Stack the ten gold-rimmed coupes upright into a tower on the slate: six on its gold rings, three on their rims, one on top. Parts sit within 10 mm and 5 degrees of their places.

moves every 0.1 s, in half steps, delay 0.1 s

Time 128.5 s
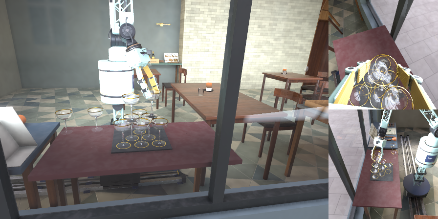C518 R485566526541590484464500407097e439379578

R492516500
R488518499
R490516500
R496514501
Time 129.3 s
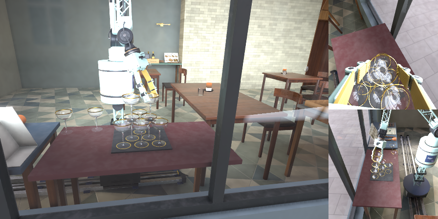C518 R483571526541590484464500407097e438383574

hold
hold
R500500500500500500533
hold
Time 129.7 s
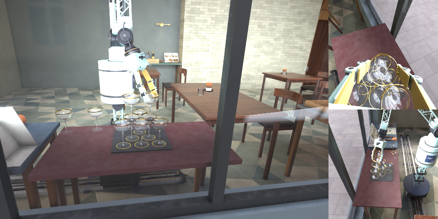C518 R483571526541590484464500407097e438383574

hold
hold
hold
hold
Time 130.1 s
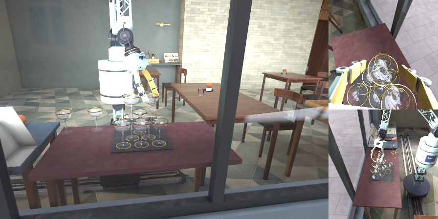C518 R483571526541590484464500407130e438383574

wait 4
R500486500
R498470502500498500500
R486444507
R473432512
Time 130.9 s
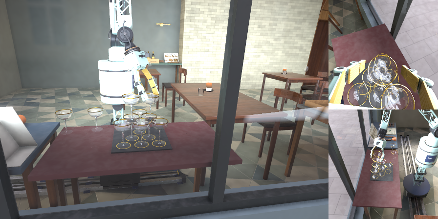C518 R482567526541590484465500407130e437379578

R450436523
R429456533502500502500
R411484541
R403504546503502503500
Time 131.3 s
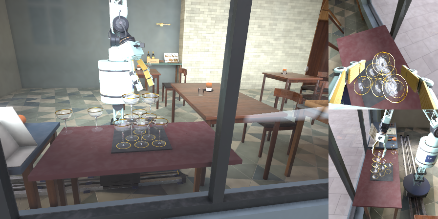C518 R471556531540590483464499407130e427369587

R401518547
R399524547503502503500
R399526549503502503500
R398528550503504505500
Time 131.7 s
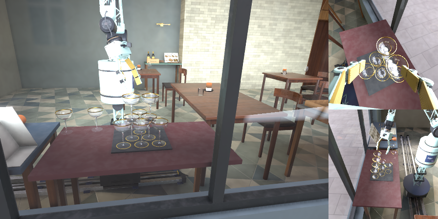C518 R453558539540590483463499407130e417369586

R400528551503504505500
R401528549505504505500
R399528547505506505500
R399528547505506505500
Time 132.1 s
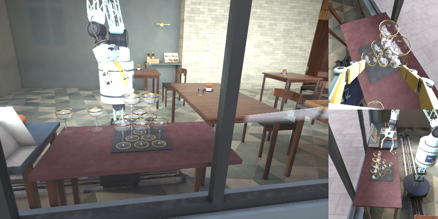C518 R433563549539591483460499408130e401370584

R399526549503508505500
R399526549503508505500
R401530549503510505500
R403536546503510505500
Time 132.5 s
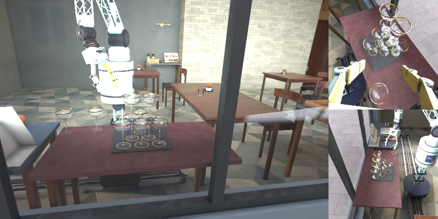C518 R413568559537591482456500410130e383373583

R406546544505512505500
R413558540505510507500
R429570533503508507500
R447578525503506505500
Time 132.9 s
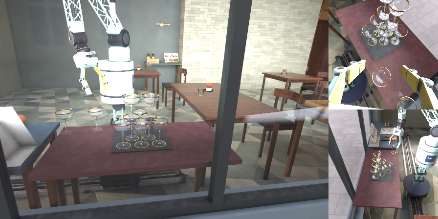C518 R394577567535592480449500414130e363381580

R468574515
R484564507
R493544503
R498526502501500504500
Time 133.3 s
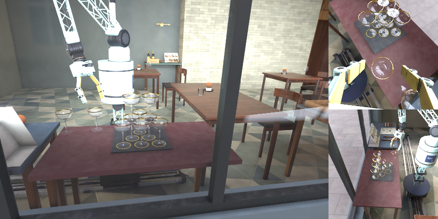C518 R386591571534592480447501415130e350397572

hold
R500502500
hold
hold
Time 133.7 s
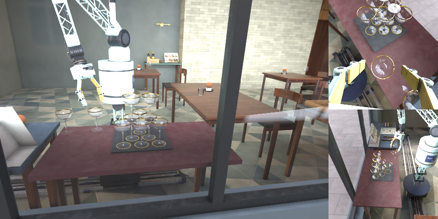C518 R386595571532593480447500415130e350400569

R502512498
R505526497
R508544494
R510554494
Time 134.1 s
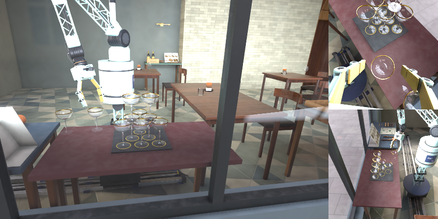C518 R387598571532593480447500415130e349406565

R507552495
R507542497
R504526499
R502516498
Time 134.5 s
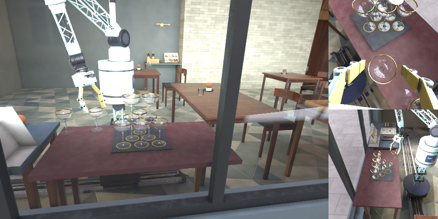C518 R388608570532593481448501415130e348416558

R500508498
hold
hold
R500500500500500500460
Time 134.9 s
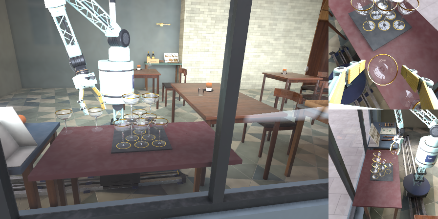C518 R388609570532593480447500415130e349417558

R500500500500500500460
R500500500500500500460
hold
R500500500500500500468
hold
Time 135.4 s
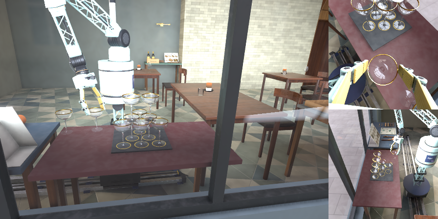C518 R388609570532593480447500415098e349417558

hold
hold
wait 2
R500490498
R502476498500504500500
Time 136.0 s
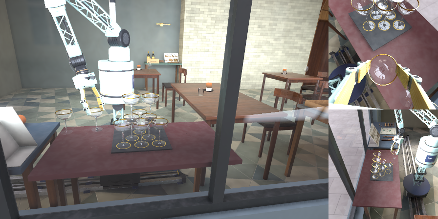C518 R388609570532593480447500415095e349417558

R507450495500508502500
R512430491500512502500
R528414478500514500500
R543410465500516498500
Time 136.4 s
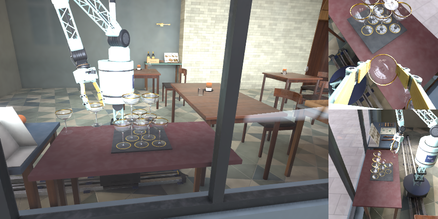C518 R391596567530593478441499420095e357402564

R558416454500518498500
R567426448500520500500
R575434443498522500500
R579440442498524500500
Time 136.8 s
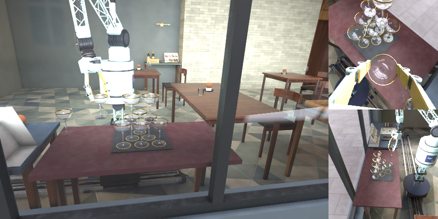C518 R402582558526593475431500428095e375387571

R583440449497524497500
R586438456497526497500
R591438470496526499500
R594440485498524500500
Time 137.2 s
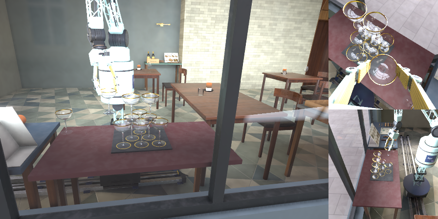C518 R419569548521593471419500442095e399374579

R594442501498522500500
R593446513498522498500
R593450525497520497500
R593458534498516498500
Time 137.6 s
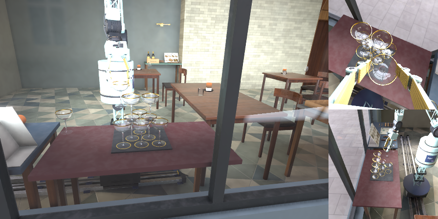C518 R439558549515593467410499457095e420363593

R591474533500512498500
R589490525500510498500
R575518503500510498500
R559540485501510496500
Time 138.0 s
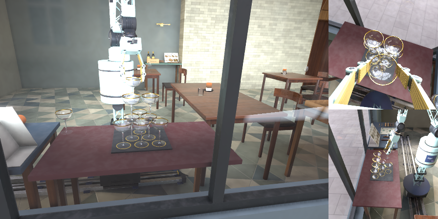C518 R459554555511593464406498467095e441360604

R540552470501510496500
R524550467500510498500
R511536472498508498500
R502524482498506500500
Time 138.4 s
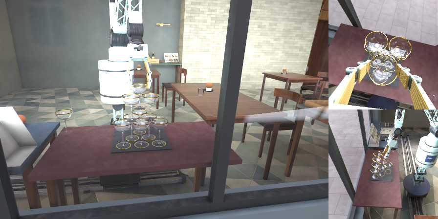C518 R465564549509593464403500474095e450369595

R500512490
hold
hold
hold
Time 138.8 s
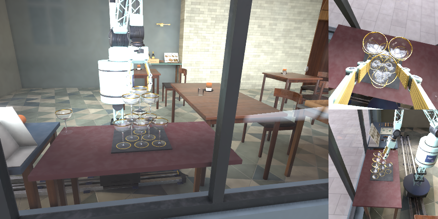C518 R465566548509593464403499475095e451370593

R498506498
R499512496
R502516492
R502518492
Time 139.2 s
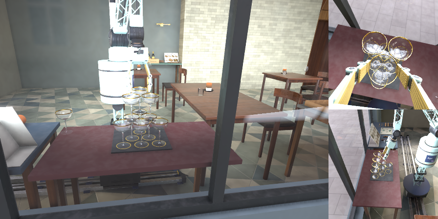C518 R465567547509593464403500475095e451371592

R501518494
R501516496
R500510498
R500506500
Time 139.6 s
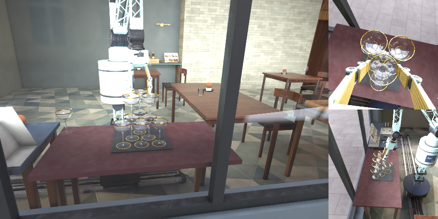C518 R465571546509593464403499475095e452375588

hold
hold
hold
hold
R500500500500500498535
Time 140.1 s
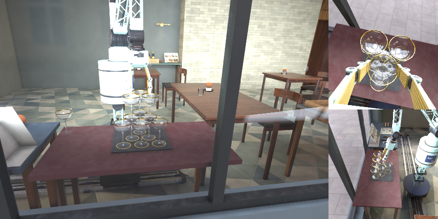C518 R465571546509593464403499475095e453375588

hold
hold
hold
hold
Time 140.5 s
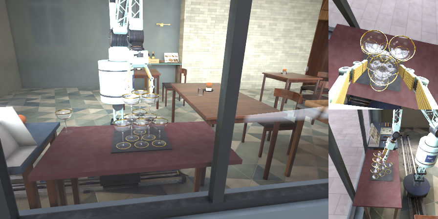C518 R465571546510593464403500475124e452375587

hold
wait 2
R500486500
R496470501
R483444502500502500500
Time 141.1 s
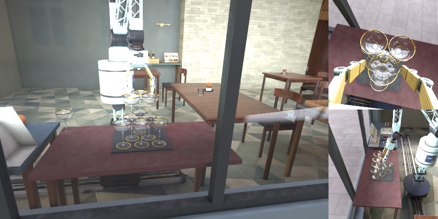C518 R465570545510593464403500475130e451373590

R467432503500506500500
R437438504500510500500
R413456505500514502500
R395482501500516502500
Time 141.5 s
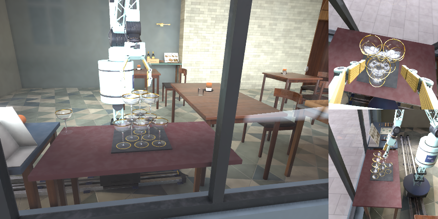C518 R456557547508593463402501479130e439362599

R389500501500518502500
R385514500500520502500
R384520496500520502500
R384524494500520502500
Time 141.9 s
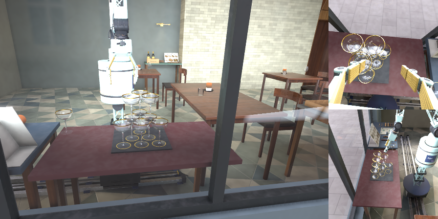C518 R437557547505592462401501490130e428362597

R385524492499522504500
R385524490499522504500
R385522492499520504500
R385524492501520504500
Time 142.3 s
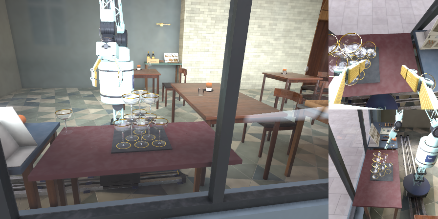C518 R411561545500592462400502505130e408366588

R384524494501522504500
R387522499499522504500
R386522505499520504500
R387524511499520506500
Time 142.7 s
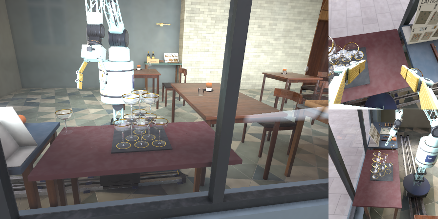C518 R388566545495593462402502518130e391371585

R387524517499520506500
R389528526499520504500
R392532531499520504500
R397540536499520504500
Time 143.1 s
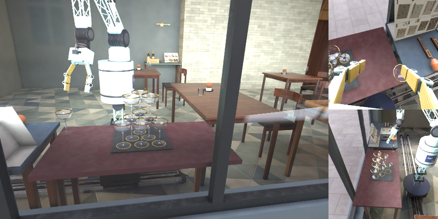C518 R365571549490592463405502530130e372376583

R406552536501520504500
R421566531501518504500
R439576525501512504500
R463576518501508504500
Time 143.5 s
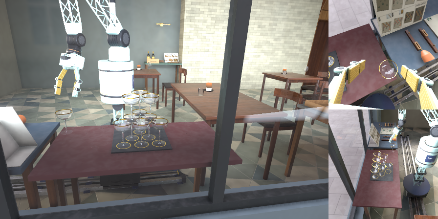C518 R349580555486592464408502540130e359384579

R479564512
R493546505
R498528502
R500514500
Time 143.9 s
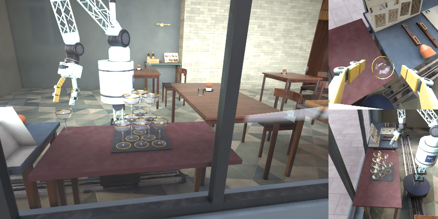C518 R344593558484592465410500543130e349398571

hold
hold
hold
R498512498
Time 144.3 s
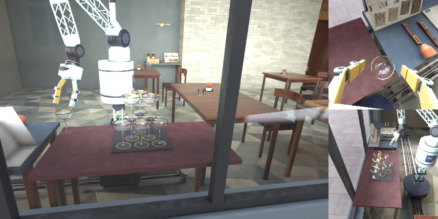C518 R344595558483592465410500543130e349401569

R497526495
R496544491
R496554491
R496552491
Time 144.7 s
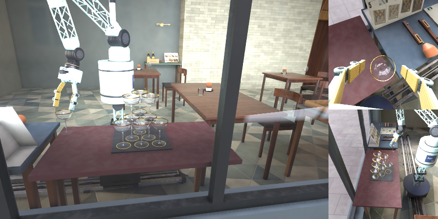C518 R343602556483592465410500543130e347409564

R495542493
R499528496
R498516498
R500508498
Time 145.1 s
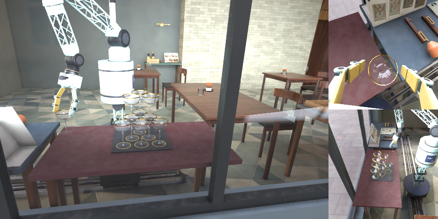C518 R343609555483592465410500543130e345416560

R500502500
R500500500
hold
R500500500500500500460
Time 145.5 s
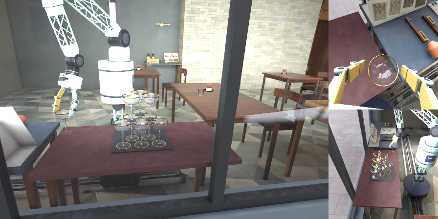C518 R342610555483592465410500543130e345417560

R500500500500500500460
R500500500500500500460
hold
R500500500498500500466
hold
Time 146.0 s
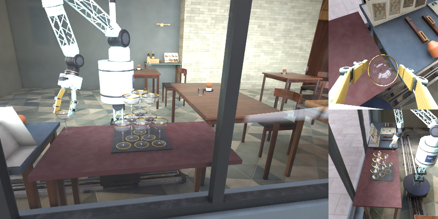C518 R342609555483592465410500543100e345417560

R500500500500500500500
hold
hold
hold
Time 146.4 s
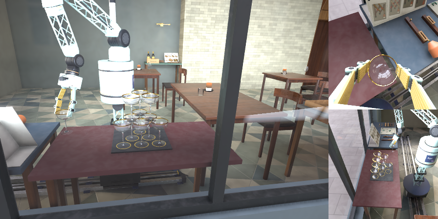C518 R343609555483592465410500543097e345417560

R500488500
R500474500
R504448499
R511424496500498500500
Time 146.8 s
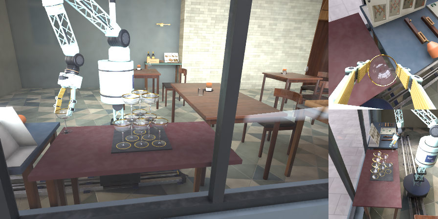C518 R343606555483592465410500543097e346411562

R525404491500496500500
R538396486500492500500
R554400480500488500500
R565406476500486500500
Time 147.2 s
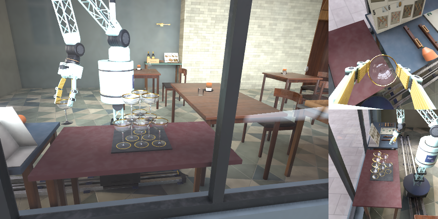C518 R348587553484592464408500540097e359389574

R576414472500484500500
R584422472500482498500
R591430472500480498500
R595436471498480498500
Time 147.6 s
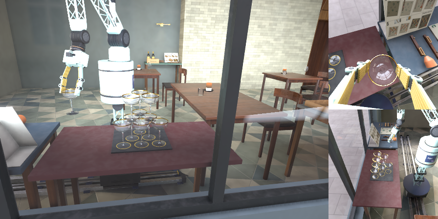C518 R362571548487592463405499531097e374376583

R599440471498480498500
R602442474498478498500
R603442481498478498500
R603442483499478496500
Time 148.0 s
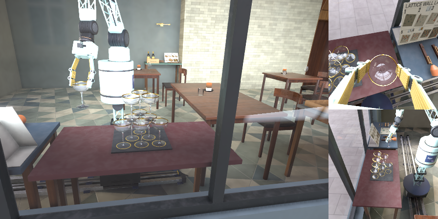C518 R382559543492592462402498518097e392364593

R602442484499478496500
R602442484499478496500
R602442484498478498500
R604442487498478498500
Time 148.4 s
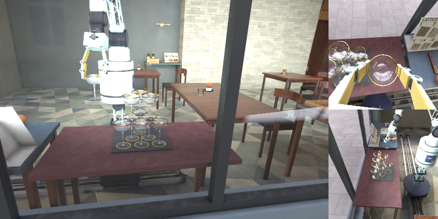C518 R403547540497592462400499503097e405355605

R606442487499478496500
R606440485499480496500
R606442485498482498500
R608444486498480498500
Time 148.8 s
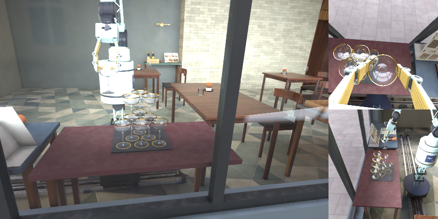C518 R423535537503592462401499489097e415349617

R612446487498480500500
R618446486498482500500
R622452485498482500500
R619466484498482498500
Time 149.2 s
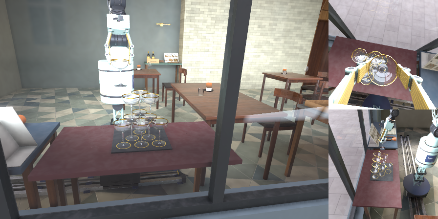C518 R443523534508592463403499476097e422345627

R606494485499484496500
R589518490499486494500
R563540494499490496500
R536552496499494496500
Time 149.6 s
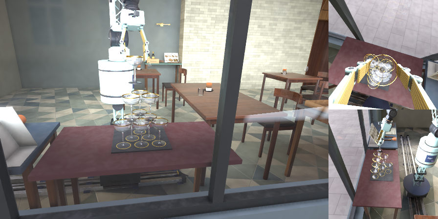C518 R465521531512592464406499466097e431347624

R518546500
R506532499
R502514500
hold
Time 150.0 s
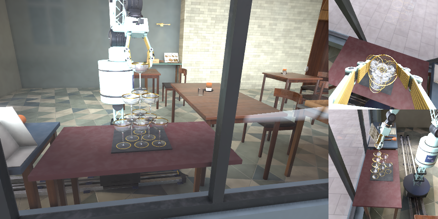C518 R468529531514592463407500464097e434351618

hold
hold
R500506500
R500512500
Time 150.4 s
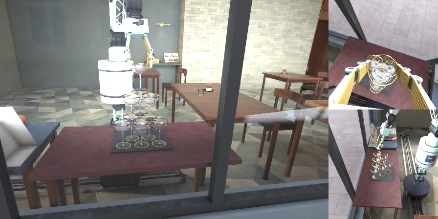C518 R468529530514592464407500464097e434351618

R500518500
R500520502
R500520502
R500516502
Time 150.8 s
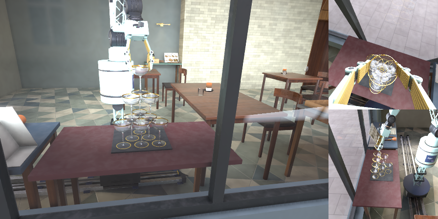C518 R468533531514592464407500464097e435353615

R500510500
hold
R500502502
hold
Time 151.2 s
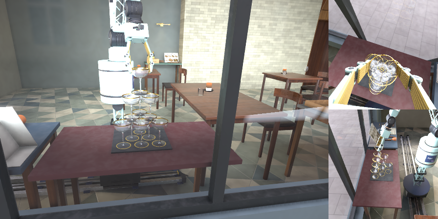C518 R468535530514592463407500464097e436353613

hold
hold
hold
hold
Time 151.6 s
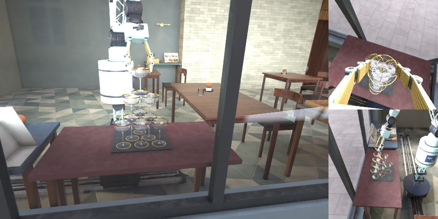C518 R468535531514592463407500464097e436353613

R500500500500500500533
hold
hold
hold
